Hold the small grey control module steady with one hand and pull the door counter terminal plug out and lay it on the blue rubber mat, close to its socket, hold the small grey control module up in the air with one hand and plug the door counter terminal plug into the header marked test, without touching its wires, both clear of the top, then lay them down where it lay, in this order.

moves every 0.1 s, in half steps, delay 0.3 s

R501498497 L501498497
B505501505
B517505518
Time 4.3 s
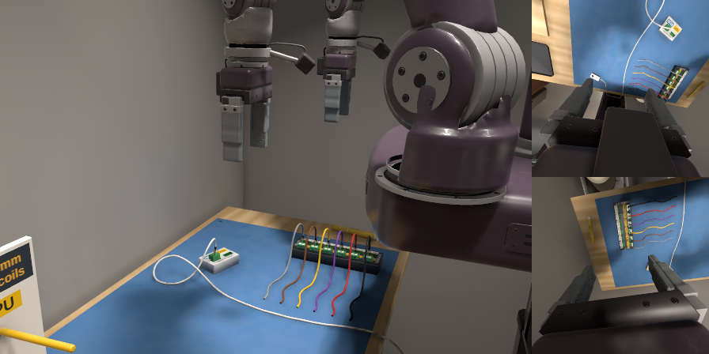C517 R539545503501600500465500406094e569434469 L492547434499600500536500593094e523440396

B532509533
B542512544
B544512546
B537510539
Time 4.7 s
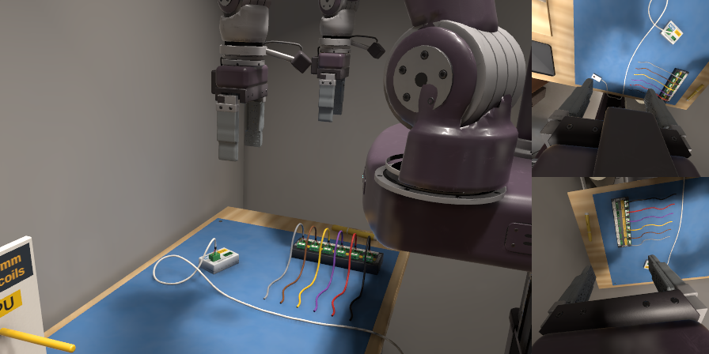C517 R533544502500600499468499405094e564434469 L489546431498600500532501595094e520440395

B524507525
hold
hold
hold
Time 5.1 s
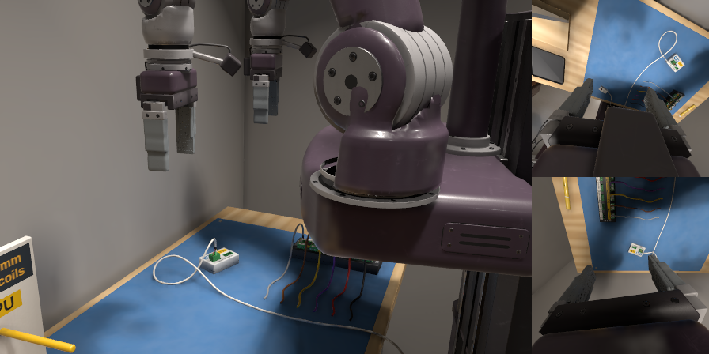C517 R497545497502600500481500402094e535434467 L463548420501600500520500598094e502440388

hold
hold
hold
hold
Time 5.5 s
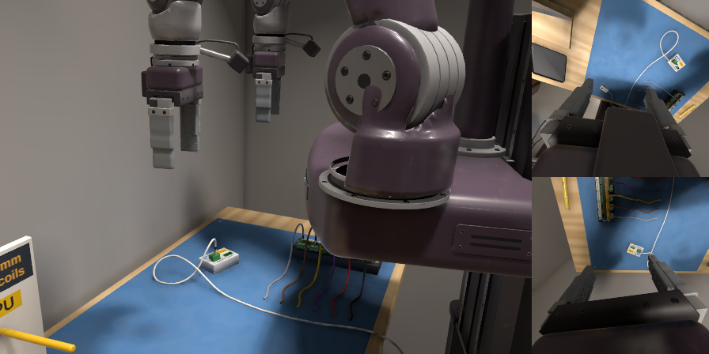C517 R502544496500600500481500402094e536434467 L468546420499600500520500598094e503439388

hold
hold
hold
R482536495499510496492 L497512511504514505476
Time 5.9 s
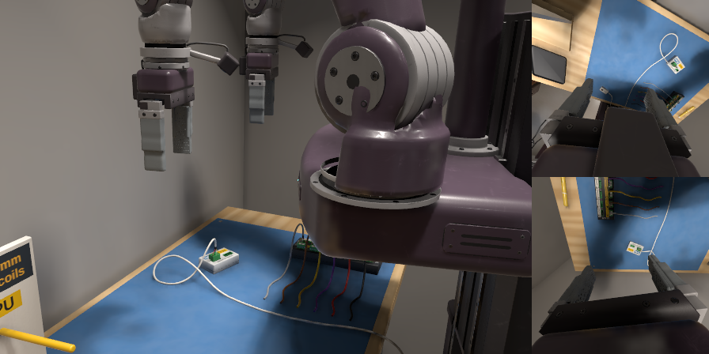C517 R500545497501600500481500402094e535434467 L465547420500600500520500598094e502440388

R462576491497522490500 L493526525507530510500
R455590489496526489500 L493532530507536510500
R456588489497526490500 L493532532507536510500
R460588486495526491500 L497530530510536511500
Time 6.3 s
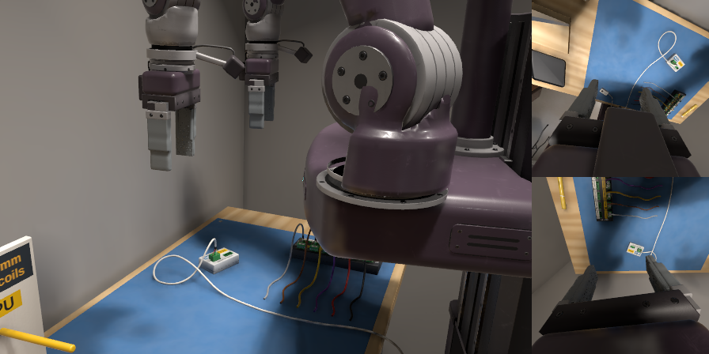C517 R497552496504600498473500404086e526438473 L465550423496600503530499595070e502441390

R462586485495524491500 L500528527510536511500
R462586485495524491500 L500528527510534511500
R460588486493524492500 L499528530510534511500
R458588486493522492500 L499528530510536511500
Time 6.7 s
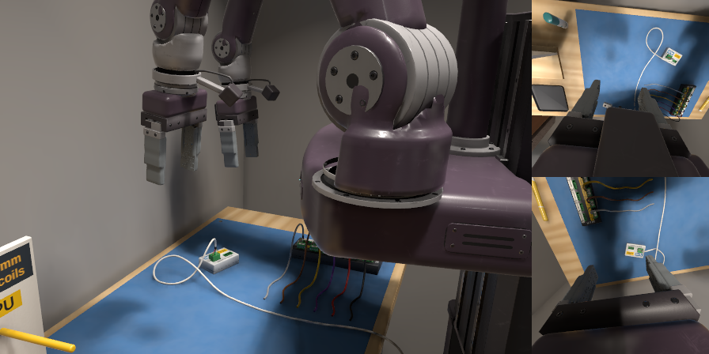C517 R488570494512599494457500410086e510448480 L464556429490599509552497585070e500443393

R458586488493522492500 L500528532510536511500
R464586486493522492500 L500530532512534511500
R472586486494520494500 L500528532514534510500
R489584485494514496500 L502528531516534510500
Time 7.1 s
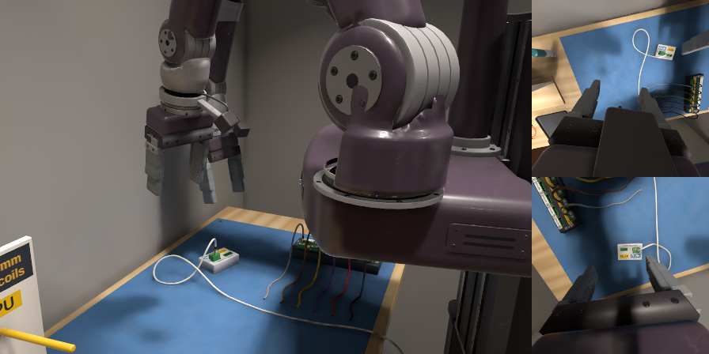C517 R478591491519597486441500419086e490470487 L463564437486597520576498565070e497448399

R502574487497510497500 L504528532517536507500
R506544492497506499500 L503528535518534505500
R503514495 L501528535520534504500
R499500498 L503528535521534502500
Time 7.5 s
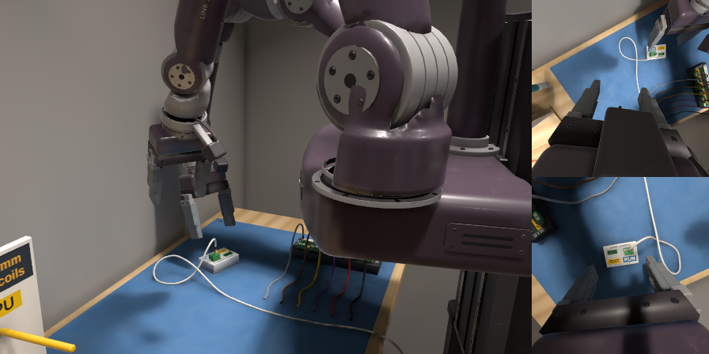C517 R475610488523595479432500427086e482489490 L463571445486593533590498543070e498459397

L503526535523532501500
L503526535523532501500
L503528535521532502500e477554505
Re498500501 L505528534521532502500e469548514
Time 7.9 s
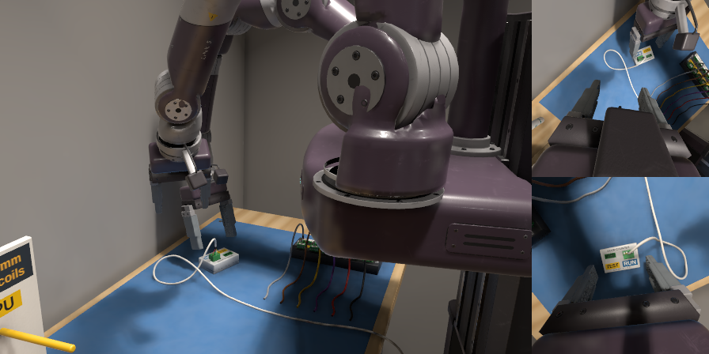C517 R475612488523595478431500427086e482491490 L463578453495587548598495519070e498474394

L503528535524532503500
L505530534524532503500
L507534534521532502500
L510542532520530502500
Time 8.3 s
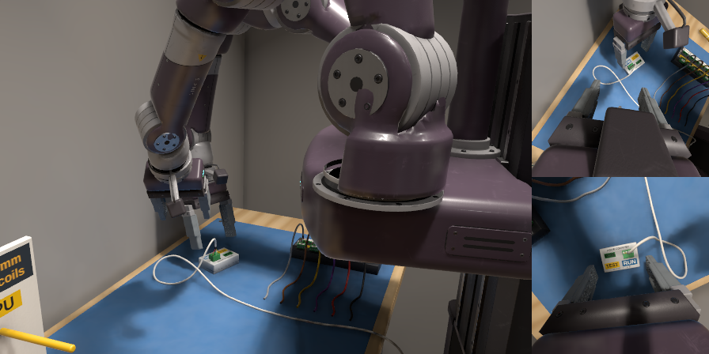C517 R475612488523595478431500427086e481491490 L464584459506580559600495496070e494483395

L513548527517524501500
L510536518513516500500
L505518509509508501500
L503504503
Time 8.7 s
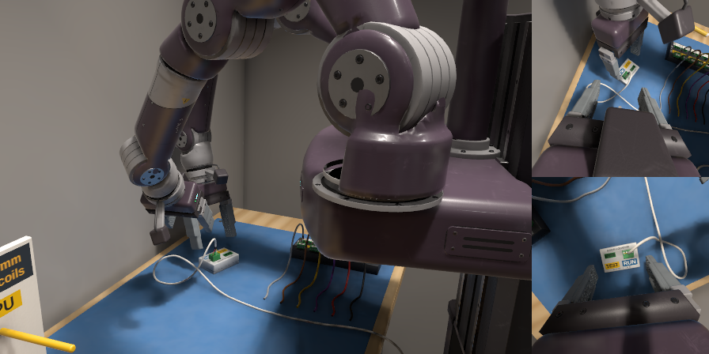C517 R475612488523595478431500427086e481490490 L466595468522571567596499470070e487501399

L504500499502500499500
hold
hold
hold
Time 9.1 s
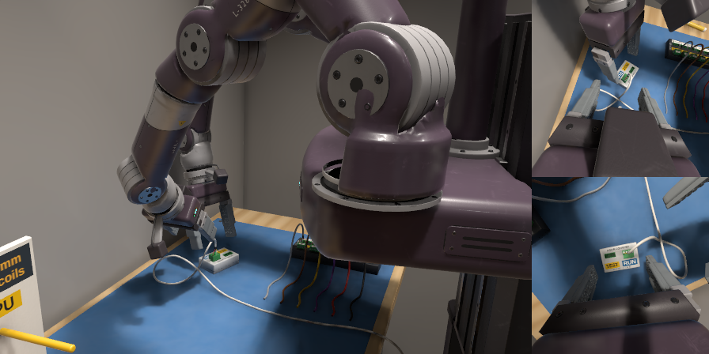C517 R475612488523595478431500427086e481490490 L466598469524568569594500467070e486505400

hold
hold
R503496495 L503496495
hold
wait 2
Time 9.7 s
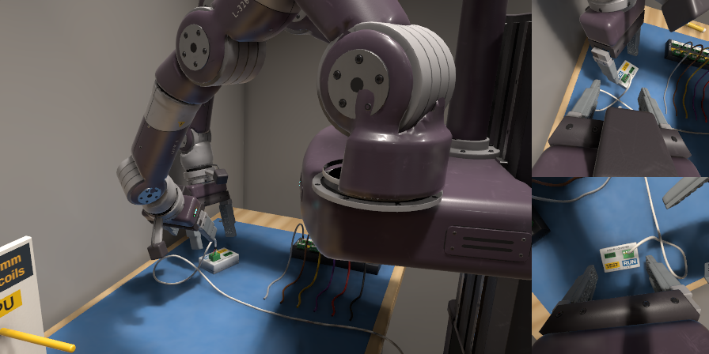C517 R475612488523595478431500427086e481491490 L466598469524568569594500467070e486505400

R506514494
R513532489
R513536487501498502500
R508530491
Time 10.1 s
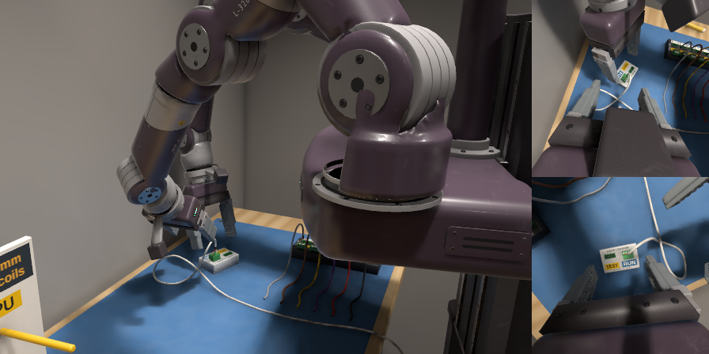C517 R475612488523595478431500427086e481490490 L466598469524568569594500467070e486505400

R506526494
R506522494
R504514494
R501506497502500499500
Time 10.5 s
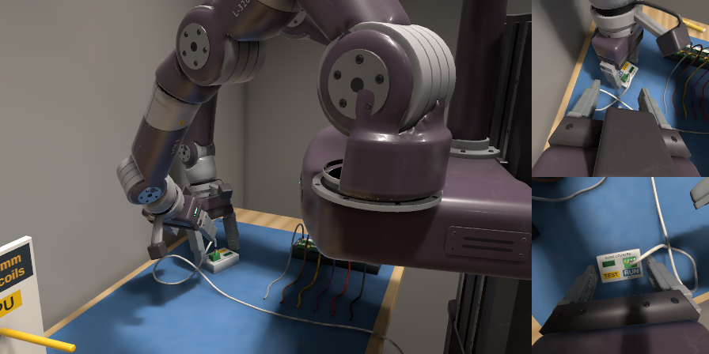C517 R478619486522595478432499427086e480496490 L466598469524568569594500467070e486505400

hold
hold
hold
R500500500500500500460
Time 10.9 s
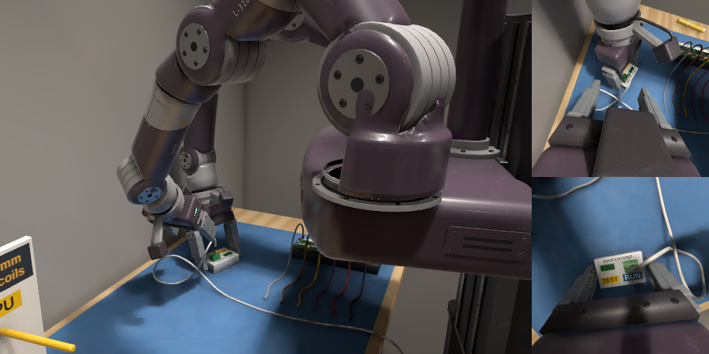C517 R478623485523595479432500427086e480500490 L466598469524568569594500467070e486505400

R500502500500502500460
R500502500500502500460
R501500497501500502490
R501500497501500502490
R501500497500500500490
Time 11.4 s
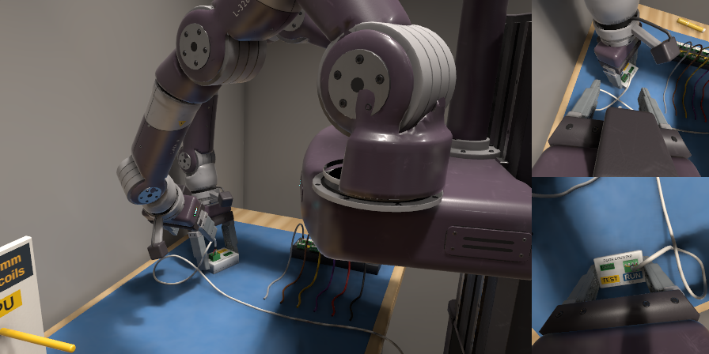C517 R478623486523595479432500427075e479500490 L466598469524568569594500467070e486505400

R501498497
R501496497501502502500
R501494497500516500500
R501494497500530500500
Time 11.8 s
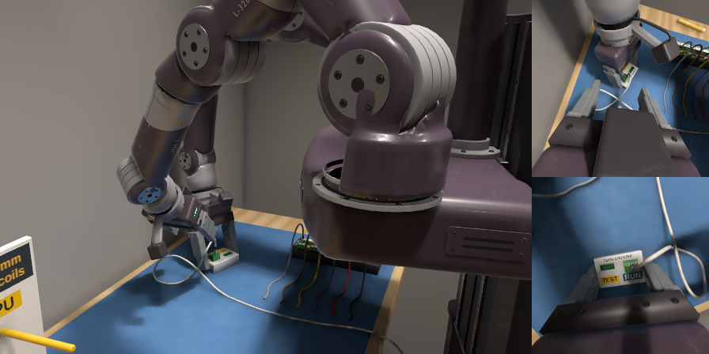C517 R478623486523595479432500427074e479500490 L466598469524568569594500467070e486505400

R502496499500536500500
R502498499498538501500
R501498497498538501500
R499496498500538500500
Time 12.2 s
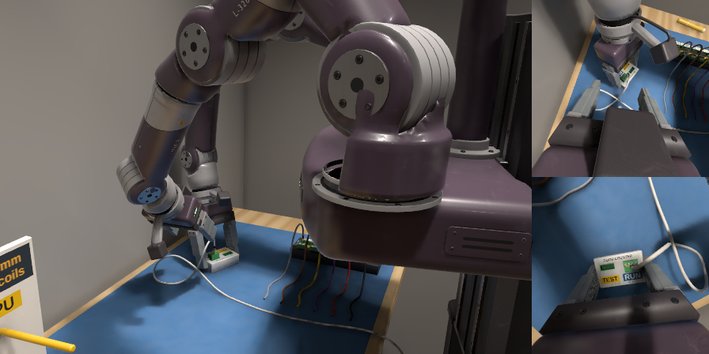C517 R478622485520595477423500436074e480499491 L466598469524568569594500467070e486505400

R501496497500538500500
R501498497500538500500
R501498497501538502500
R501498497501536502500
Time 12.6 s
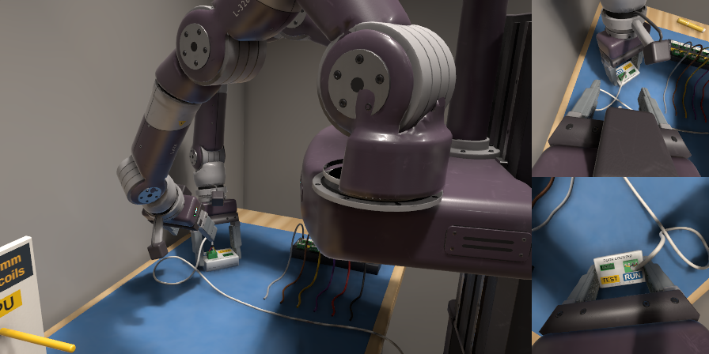C517 R478622486513595472408500460074e483499495 L466598469524568569594500467070e486505400

R502498499500536500500
R499496498500538500500
R501496497500538500500
R502498499498536501500
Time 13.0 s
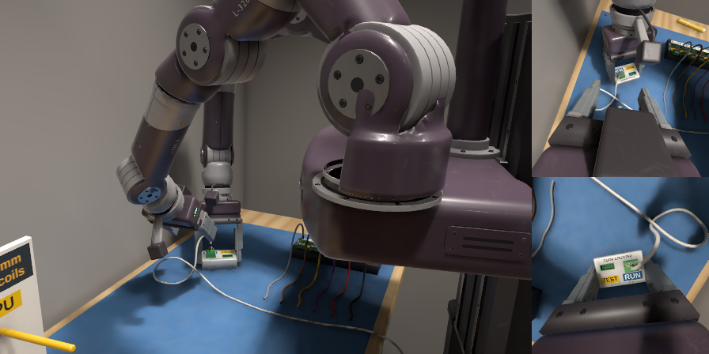C517 R478622485504595470401500488074e486499497 L466598469524568569594500467070e486505400

R500500500499536503500
R501502497501534502500
R501502497500522500500
hold
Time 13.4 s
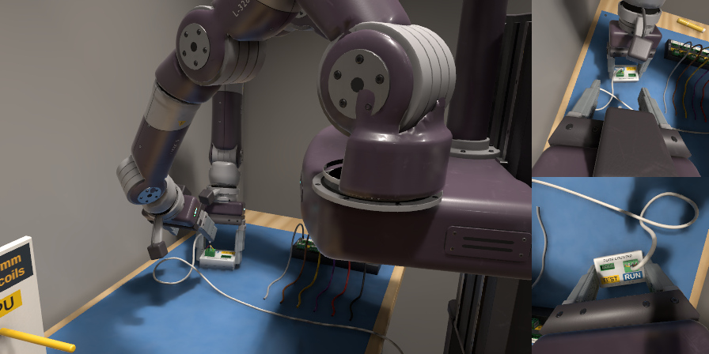C517 R478622486495595469401500517074e489498497 L466598469524568569594500467070e486505400

R501502497
hold
hold
R501502497501500502511
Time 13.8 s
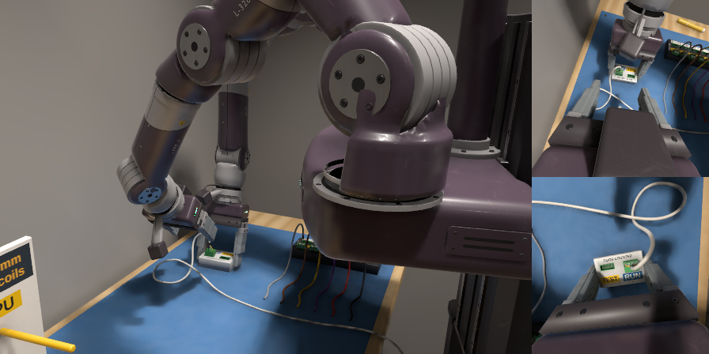C517 R478623486490595470406500533074e491499497 L466598469524568569594500467070e486505400

hold
hold
R499498498
R499498498493500504500 L504506507
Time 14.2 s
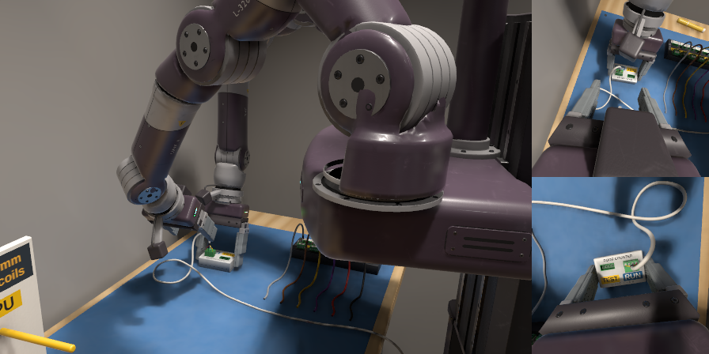C517 R478623485490595471406501533086e491499497 L466598469524568569594500467070e486505400

R500498500482500508500 L510520524
R501498502472500511500 L514532536
R503498501468500512500 L513534540
R503498501468500512500 L513532534501500502500
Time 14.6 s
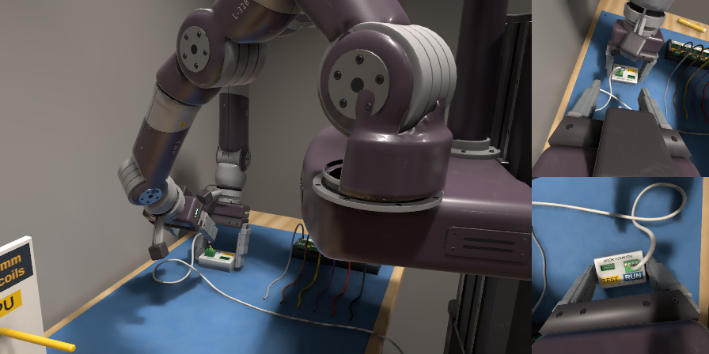C517 R477623485488593464406500533085e492500500 L467600472525568569594500467070e486508402

R504498501471500514500 L511526528
R504498501470502512500 L509522522
R503498501470502512500 L508520518
R503498501478500509500 L507520517
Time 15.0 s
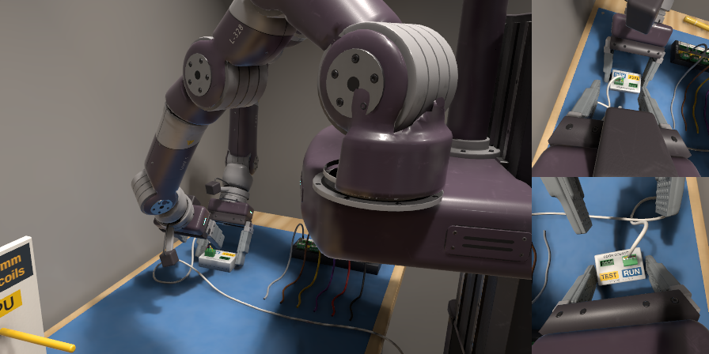C517 R478622486481582445406500533085e496505508 L470607479525568569594500466070e487514406

L507516517
L507512510
R501500497 L503506503
L502502499
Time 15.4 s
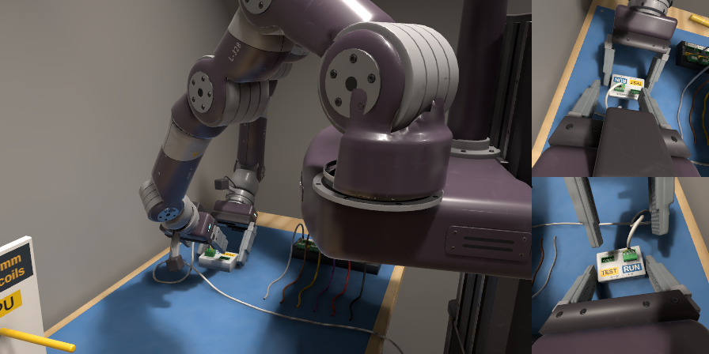C517 R478622487476568431406500534085e501514515 L471612484525568569594500466070e488519409

hold
hold
hold
R501500496501500502460 L501498497500500500460
R500500494501500502460 L501498497500500500460
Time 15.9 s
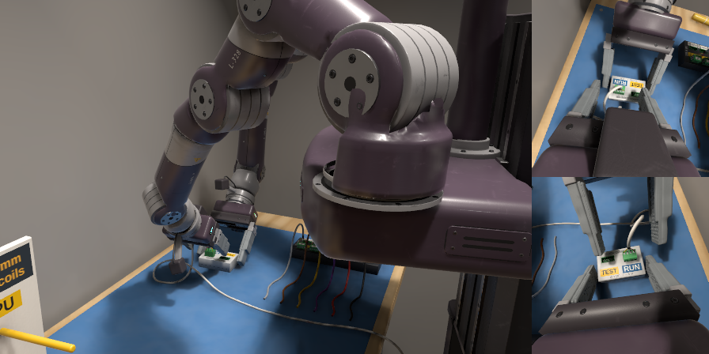C517 R478622487476568431406500534085e501514515 L471613485524568569594500467070e488522410

R498500494500500500460 L501498497500500500460
R498500494502500499490 L502498499
R498500494503500501490 L504502505
R499500496500500500490 L506508511
R499500498500500500500 L506510511500500500488
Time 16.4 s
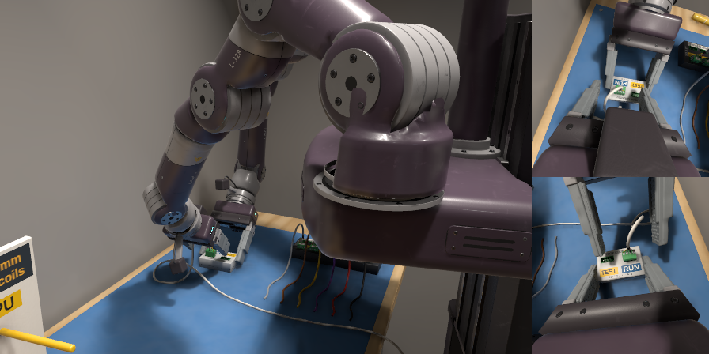C517 R478622486476568431406500533074e501515515 L472613485524568569594500467070e488522410

L506506511
L504504507
L503502503
hold
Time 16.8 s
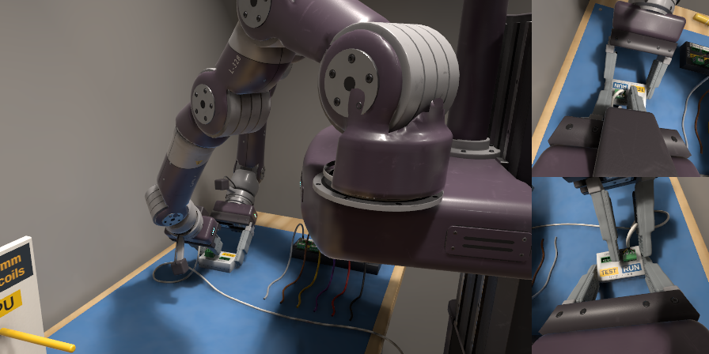C517 R478622486476568431406500533074e501515515 L472615487524568569594500466029e488524411

hold
hold
L503498497500500500471
hold
L501500497
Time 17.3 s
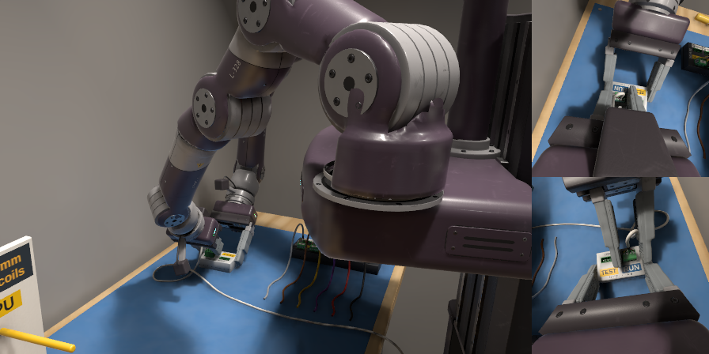C517 R478622486476568431406500533074e501515515 L473616488524568569594500467029e489525412

hold
R501502497 L501498497
hold
R501504497 L501494497498500492500
R501506497 L501492497496500487500
L501492497499500496500
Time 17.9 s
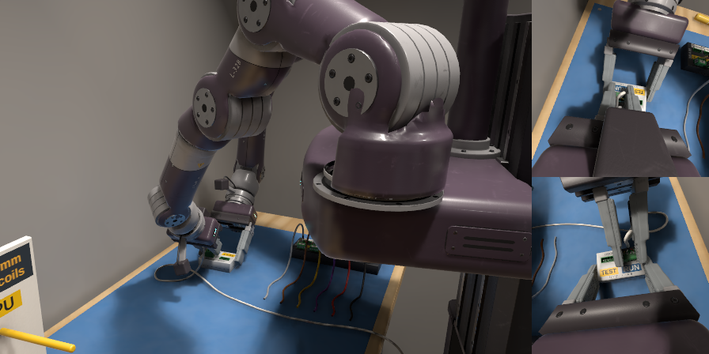C517 R478622486476568431406500533074e501515515 L473616488524568569594500467019e489525412

L503492497506500511500
L503492497508500518500
L503492497505502517500
L501492497501502502500
